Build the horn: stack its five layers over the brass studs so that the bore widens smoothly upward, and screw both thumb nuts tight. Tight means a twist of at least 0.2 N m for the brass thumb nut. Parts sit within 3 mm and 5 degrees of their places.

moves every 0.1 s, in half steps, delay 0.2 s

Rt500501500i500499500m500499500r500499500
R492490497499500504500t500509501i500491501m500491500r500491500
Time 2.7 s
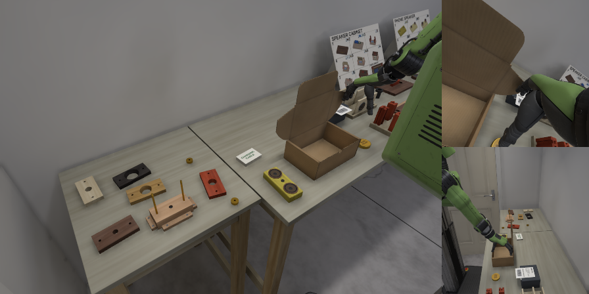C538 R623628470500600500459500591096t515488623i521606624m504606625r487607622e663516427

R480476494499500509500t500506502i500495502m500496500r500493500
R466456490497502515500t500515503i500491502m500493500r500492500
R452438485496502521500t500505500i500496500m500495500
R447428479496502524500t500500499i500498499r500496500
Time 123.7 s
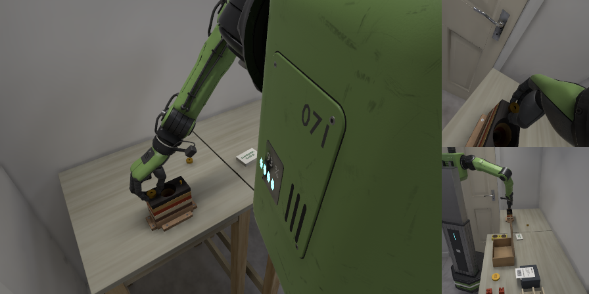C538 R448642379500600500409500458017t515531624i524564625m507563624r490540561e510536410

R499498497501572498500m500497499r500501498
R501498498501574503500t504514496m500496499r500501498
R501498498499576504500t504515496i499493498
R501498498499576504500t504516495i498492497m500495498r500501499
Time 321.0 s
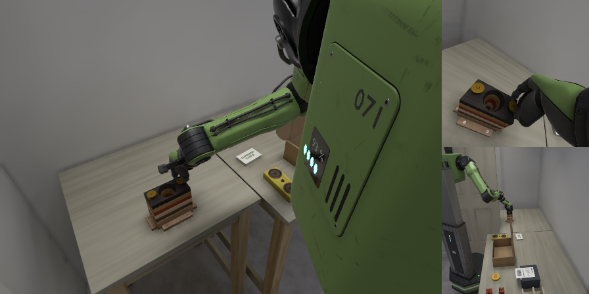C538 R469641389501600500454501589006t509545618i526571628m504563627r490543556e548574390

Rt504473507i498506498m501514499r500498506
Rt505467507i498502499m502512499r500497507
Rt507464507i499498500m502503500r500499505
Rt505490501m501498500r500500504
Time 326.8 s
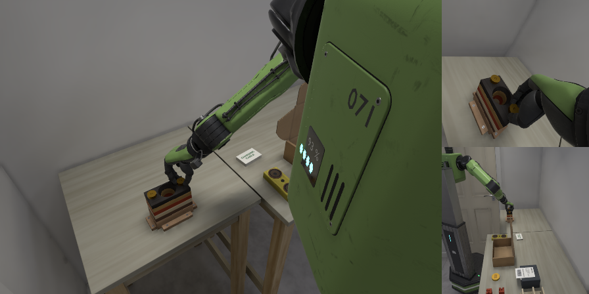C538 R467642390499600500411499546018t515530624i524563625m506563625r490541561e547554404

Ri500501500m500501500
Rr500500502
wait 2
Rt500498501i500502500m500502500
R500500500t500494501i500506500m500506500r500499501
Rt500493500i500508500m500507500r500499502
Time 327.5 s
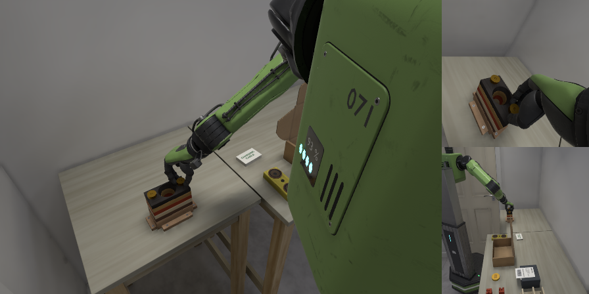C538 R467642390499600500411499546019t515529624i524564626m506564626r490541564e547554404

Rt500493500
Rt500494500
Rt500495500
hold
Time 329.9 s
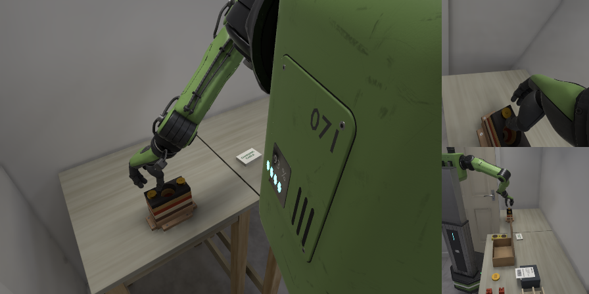C538 R447634377502600501406501535035t515521624i524572626m506572626r490540566e512538408

hold
hold
hold
hold
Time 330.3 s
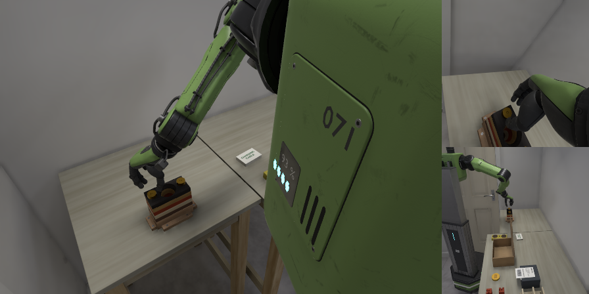C538 R449633378501600501406501535035t515521624i524572626m506572626r490540566e513538409

hold
R503504499501488498500
R501510498503474495500
R498516499502464494500
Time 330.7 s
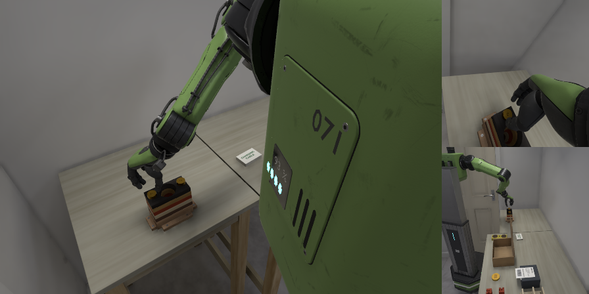C538 R448634378501600501406501534035t515521624i524572626m506572626r490540566e512538409

R498520499501462496500
R500520500498466499500
R502518501496472502500
R502516501495482504500
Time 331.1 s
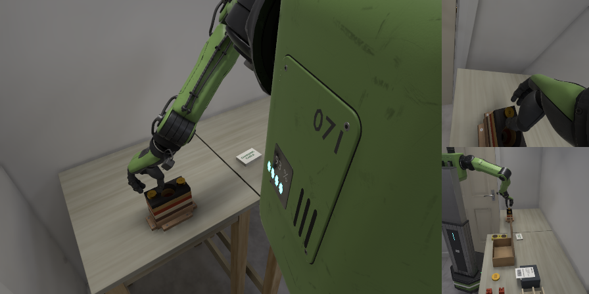C538 R448637378504600503400504509035t515521624i524572626m506572626r490540566e512537409

R502516501497492505500i500499500m500499500
R500512500497498505500t500505499i500497499m500497499r500500499
R499508497498500503500t500502500i500499500m500499500r500501500
R501506498t500504499i500497499m500498499r500500499
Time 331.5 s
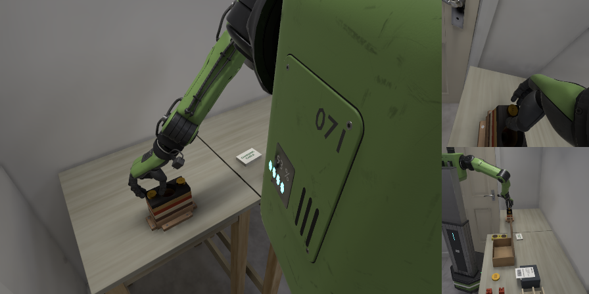C538 R449641378501600501400501497035t515521624i524571626m506571626r490540566e517541408

Rt500499500i500501500m501500500r500500501
hold
Ri500501501
Ri500501500
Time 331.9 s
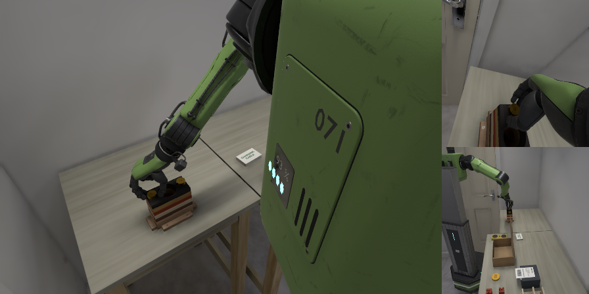C538 R449642378500600500400500497031t515524624i524571625m507570625r490540567e518543407

R498500499t500504500i500498500m499498500r500500499
Rt500502501i500496500m499497500
R498500499500500500500t500509500i500490500m500495500
Rt500504500i500495500m500495500
Rt500504500i500495500m500495500
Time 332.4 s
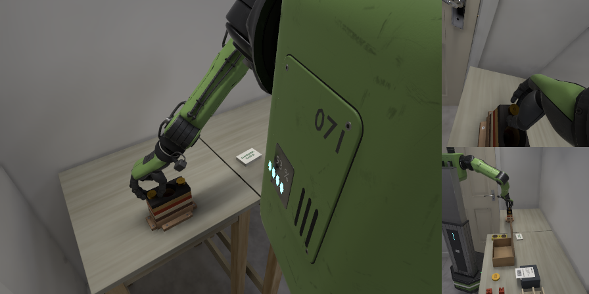C538 R448642378500600500400500497024t515527624i524566626m506567625r490540566e519543407

Rt500499500i500496500m500495500
Rt500510497i499495498m500496498r500500499
R500500500t502520493i498490496m500492496r500500497
Rt503529489i498487495m499488494
R500498500500502500500t502524491i498489496m499489495r500500497
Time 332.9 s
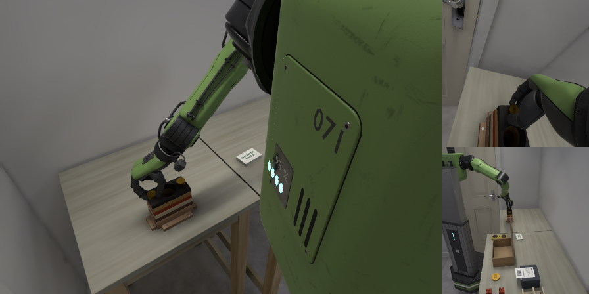C538 R448642378500600500400500497017t515530624i524561625m506563625r490540564e519543407

R498498499500512500500t501518494i498491497m500492496r500500497
R498498499500524500500
R499498497499538502500t502518494r500500497
R499500497501548503500
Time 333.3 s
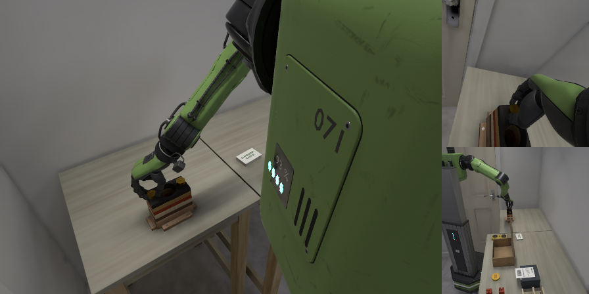C538 R448642378500600500400500506016t514531624i524561625m506564625r490540561e520545406

R498500499502542501500t505519494m499489496r500501497
R500500500502530501500t508522492i498490496m499487495
R499500502500518500500t510525491i497488496m499486494
Rt512526490m499485493r500501499
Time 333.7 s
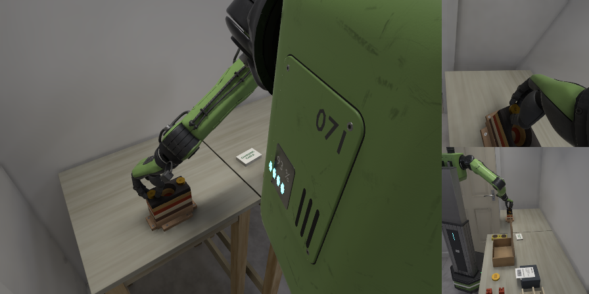C538 R448642377499600500406499535016t509532623i524560625m506565625r490541557e526555402

hold
Rt511525490i498488496m500486494r500501499
R500500500500502500500t510524491i498488496m500486495r500501499
R500500500500512500500t511523491i497489496m500487495
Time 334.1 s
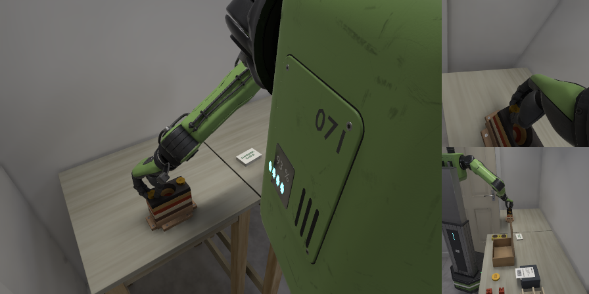C538 R448642378498600500407499538012t511533623i524559625m506563624r490542556e526555401

R498500499500522500500t511521492i497490496m499489495
R498500499500526500500t511519494i497491497m499490496
R500500500500524500500t512517494i498492497
R500500500500516500500t512517495i497492497
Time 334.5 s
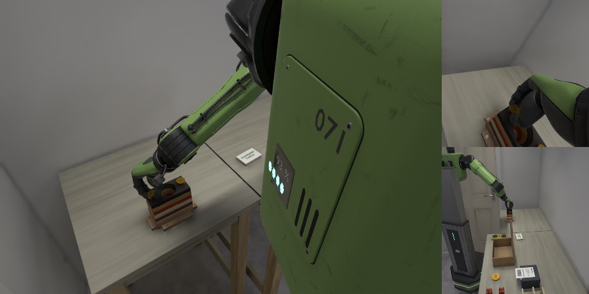C538 R448642377498600500413498549015t511532624i525560625m506564625r490543556e528560399

R499500502501510498500t511516495i497493497m500490496
R501500503501506498500t502516495i498493498m500489496
R502500501500504500500t500517494m500488495
R502500501500504500500t500519493i498491497m500487494
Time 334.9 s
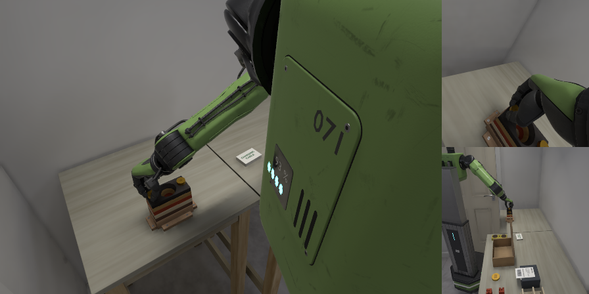C538 R448642377499600501417499556013t520533624i524559625m505564625r490543556e528563397

Ri498492497
Rt500519493
R502500504
Rt499518494i498493498m501487495
hold
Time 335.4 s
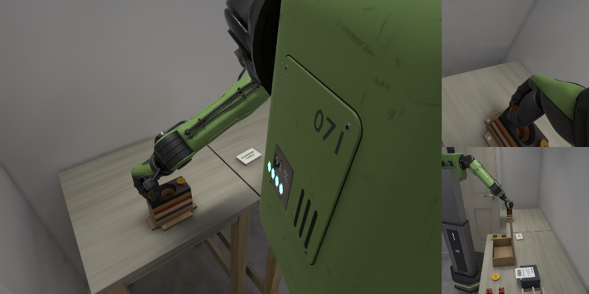C538 R448642377499600501418499558012t519533624i524558625m505564625r490543556e529564396

Rt499513496i499495498m500490496
Rt500505499i500498499m499497499
Rt500499500i500501500m499501500
Rt500498500i500502500m500502500
Rt500497500i500503500m500503500
Rt500497500i500504500m500504500
Rt498489500i501513500m500510500r500498504
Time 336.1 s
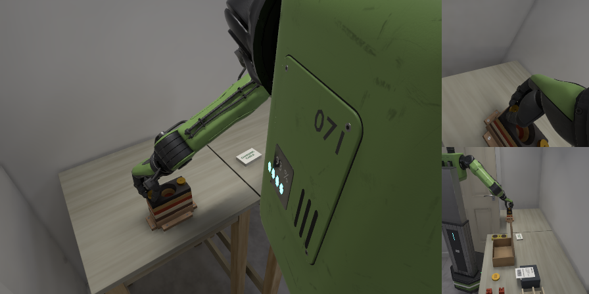C538 R448642377499600501418499558017t519530624i525560625m505566625r490543556e529564396

Rt497491500i499515500m501507500r500497506
Rt497493500i499510500r500498508
Ri499503500
Rr500500504
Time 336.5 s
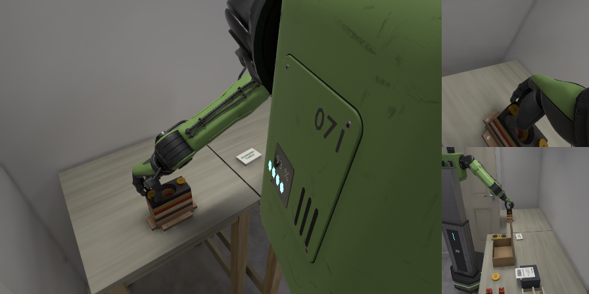C538 R448642378499600501418499558038t517521624i524574625m506574625r490540560e529563396

R500492500t499500500i500499500
R500480500502500501500t499500500
R503466502506498499500
R508454503511494498500
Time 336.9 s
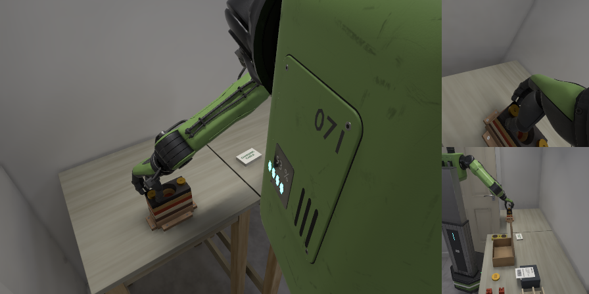C538 R448641378499600501418498558040t516519624i524575625m506574625r490540565e528561398

R512448503519488493500
R518448505525482488500
R522448503528480487500
R524448499529480485500
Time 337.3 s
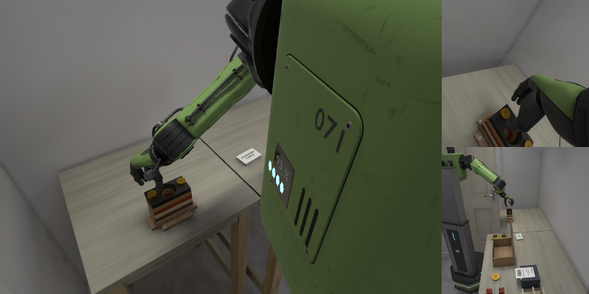C538 R450630379502599512415495552040t515519624i524574625m506574625r490540566e520548405

R524450497529480485500
R524452497526480486500
R521460494521482490500
R515472496516488491500
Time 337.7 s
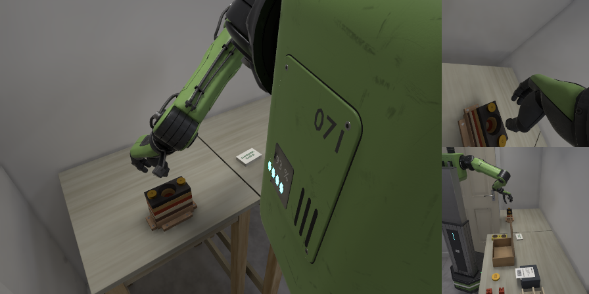C538 R455618380508594533407495537040t515519624i524574625m506574625r490540566e509535409

R508488498509494494500
hold
R503500499500500500500
hold
